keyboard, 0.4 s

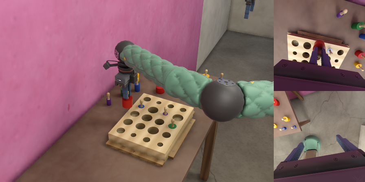R 587 625 1619, 0 100 0, 47 0 88, 110. L -52 793 1115, -1 100 0, 47 0 88, 13. Camera 942, -1 57 82, 100 1 0

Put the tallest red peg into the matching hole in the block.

L> d58 f6 s65 x13
